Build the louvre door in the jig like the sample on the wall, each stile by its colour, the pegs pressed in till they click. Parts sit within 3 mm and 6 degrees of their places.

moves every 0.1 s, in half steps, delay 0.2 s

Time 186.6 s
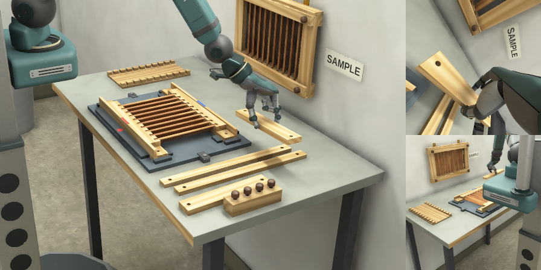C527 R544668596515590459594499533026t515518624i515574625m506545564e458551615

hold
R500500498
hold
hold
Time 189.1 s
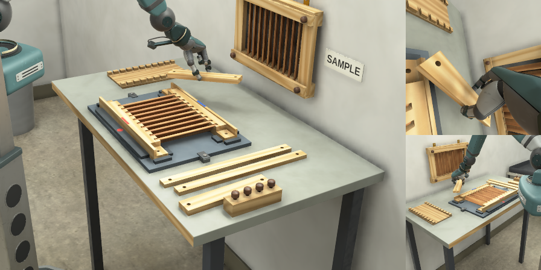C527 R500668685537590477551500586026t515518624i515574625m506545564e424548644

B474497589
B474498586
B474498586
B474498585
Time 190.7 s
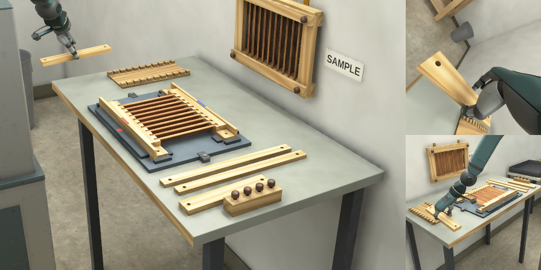C527 R389668727542590513469500595026t515518624i515574625m506545564e369548642

B495499520
R500500500 B496499513
R502500498
R502500500 B495499502
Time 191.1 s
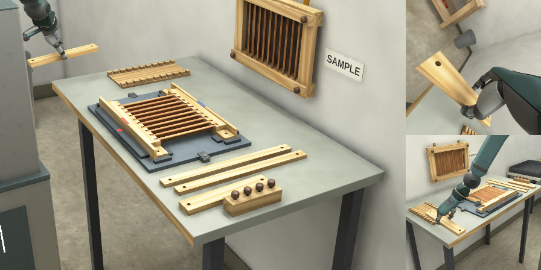C527 R380668726541590516463500593026t515518624i515574625m506545564e365548639

B487499500
B476499498
R503496494502500500500 B466499493
B457500490
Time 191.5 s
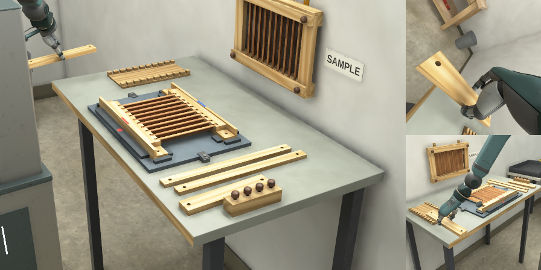C527 R380668722541590516461501592026t515518624i515574625m506545564e366548635

B449500489
B442501489
B437501489
B432501489
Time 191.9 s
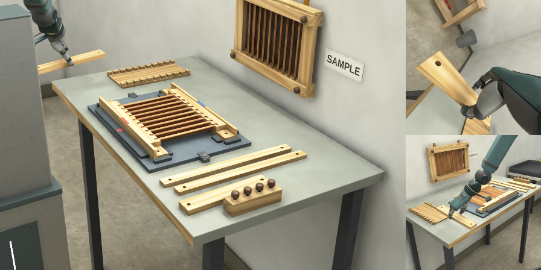C527 R391668708541590517462500593026t515518624i515574625m506545564e374548624

B428501490
B427502490
B427502491
B427502493
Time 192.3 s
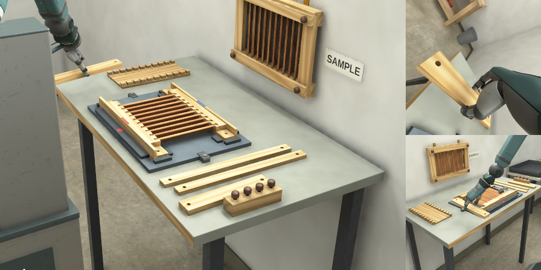C527 R409668684541590516464500593026t515518624i515574625m506545564e390548601

B429501495
B434501495
B440501496
B447501496
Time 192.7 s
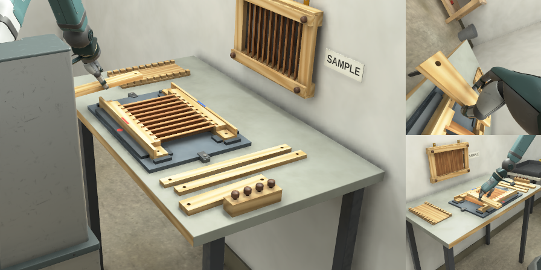C527 R430668655541590515466500594026t515518624i515574625m506545564e411548570

B454501498
B462501499
B471501500
B482501501
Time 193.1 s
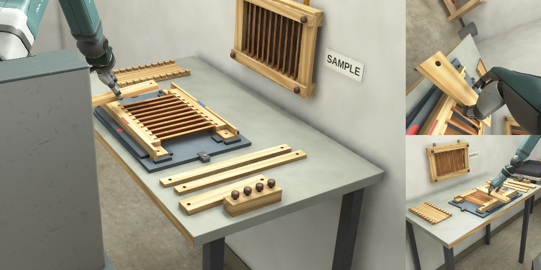C527 R442668638542590515467500594026t515518624i515574625m506545564e422548553

B492501502
hold
hold
hold
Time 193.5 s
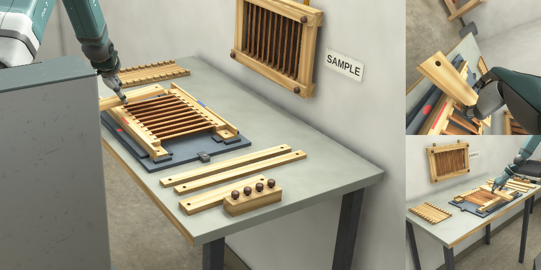C527 R444668634542590515467500594026t515518624i515574625m506545564e425548548

hold
hold
hold
R509496548 B500500500
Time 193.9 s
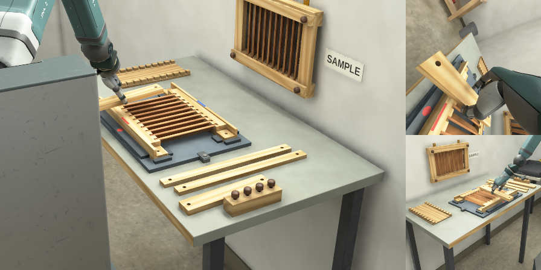C527 R444668634542590515467500594026t515518624i515574625m506545564e424548548

R519494595498498500500
R525494622498498498500
R523494622498498498500
R521490620
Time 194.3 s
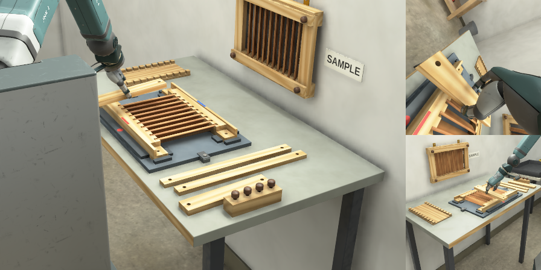C527 R446667646542590514466501594026t515518624i515574625m506545564e425553552

R520494615500498498500
R517510597
R513524572
R507528540
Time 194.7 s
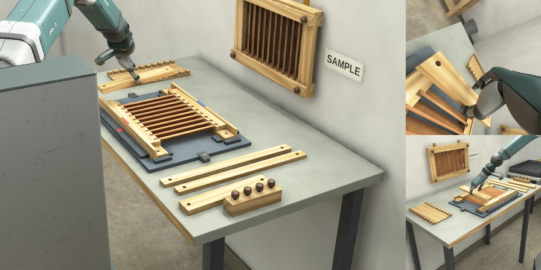C527 R451666670543589513465503594026t515518624i515574625m506545564e427570561

R501524516
R497514504
R498506500
hold
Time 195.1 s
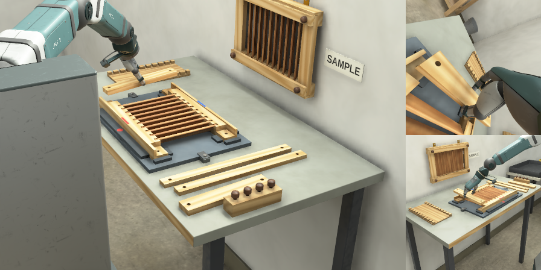C527 R452672677543589514465502594026t515518624i515574625m506545564e428586565

hold
hold
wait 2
R500514500
R500530500
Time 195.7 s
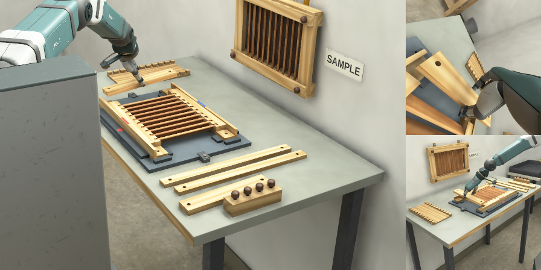C527 R452672677543589514465502594026t515518624i515574625m506545564e428586565

R500540500
R500536500
R496522497
R491508494
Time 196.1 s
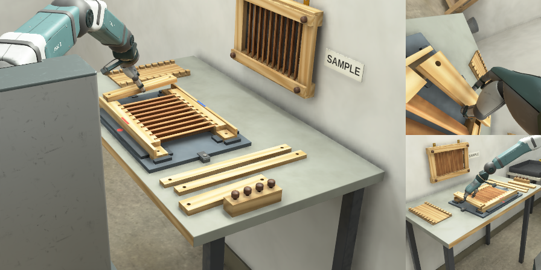C527 R452679677543589514465502594026t515518624i515574625m506545564e428591566

R489500494
R491502494500500500500
R496506497
R498510498
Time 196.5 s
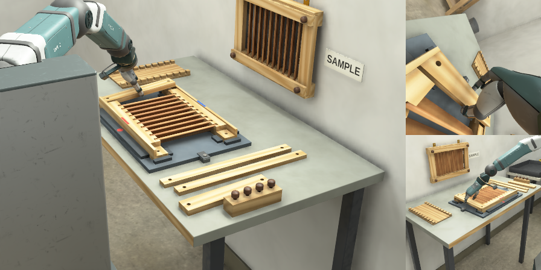C527 R451680676543589514465502594026t515518624i515574625m506545564e427591566

R500510498
R500510498
R503506496
R505502497
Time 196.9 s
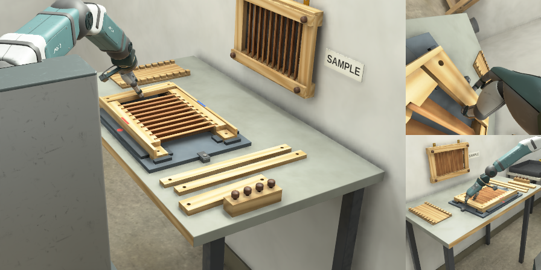C527 R451682676542589514465502594026t514518624i515574625m506545564e427592566

R505500495
R505500495500500498500
R505500497
hold
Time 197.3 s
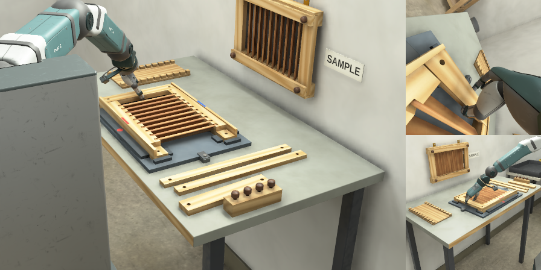C527 R451683675543589514465502594026t515519624i515574625m506545564e428591566

hold
Rt500505500i500494499
Rt500499500i500499500
Rt500498500i500502500
Rt500496500i500504500
hold
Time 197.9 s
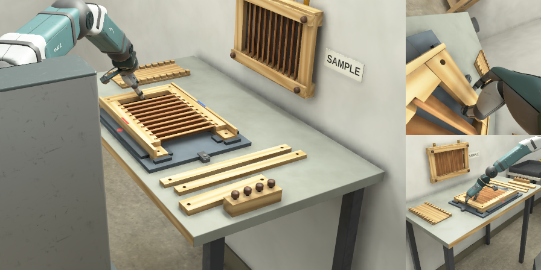C527 R451683675543589515465502594027t515518624i515576625m506545564e428591566

hold
Rm500499503
Rm500499506
Rm500500506
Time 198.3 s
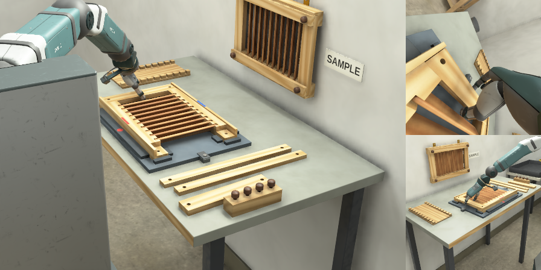C527 R452683675543589514465502594032t515515624i515579625m506545564e428591566

Rm500500506
Rm500500505
hold
hold
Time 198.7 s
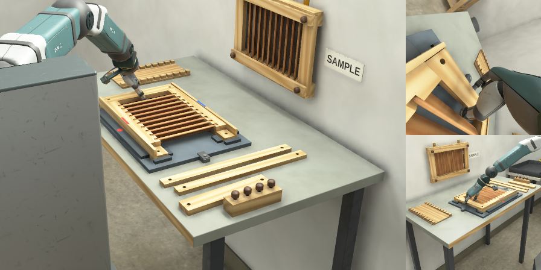C527 R452683675543589514465502594032t515514624i515579625m506544571e428591566

Rm500500501
hold
R498500500500500500500
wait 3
R507456495500502502500
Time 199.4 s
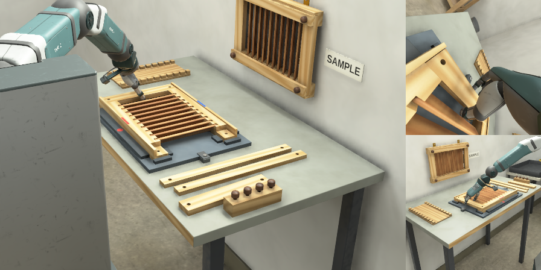C527 R452683675543589514465502594032t515514624i515579625m506544574e428591566

R519418483501508504500t500496500i500504500
R551426454504520511500
R581468423505532517500
R600494408505540519500
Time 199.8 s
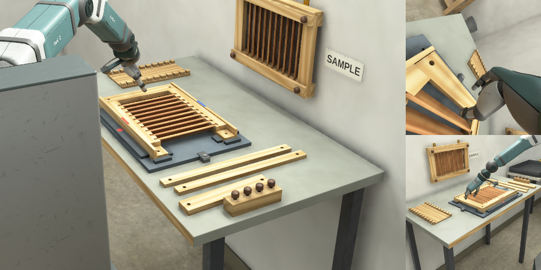C527 R454672673542590514468500595035t515513624i515581625m506544574e428584564

R605498405504542521500
R605496403507544519500
R605496403509544520500
R605498403509544520500
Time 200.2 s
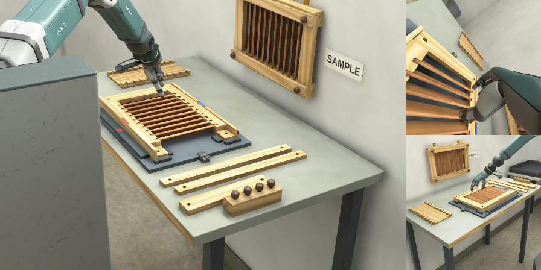C527 R473671655532594507496494600038t515511624i515583625m506544574e437569557

R607498404509544520500
R607496404509544518500
R605496401509546518500
R603498401511546516500
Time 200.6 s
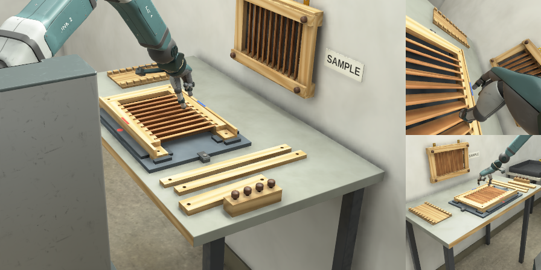C527 R493670635521598505529489595038t515511624i515583625m506544574e446561549

R606498399513546517500
R604498399514546515500
R604496399514546515500
R604496399514546515500
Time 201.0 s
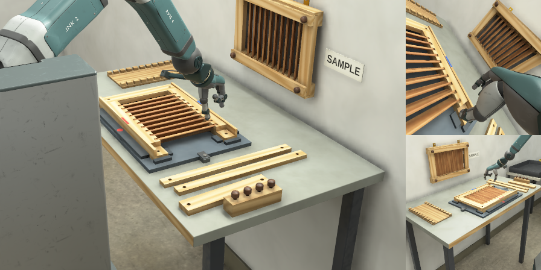C527 R516670613510599510562486577038t515511624i515583625m506544574e458556538

R602498397514546515500
R602500397516546513500
R602498397516546513500
R600498396518546511500
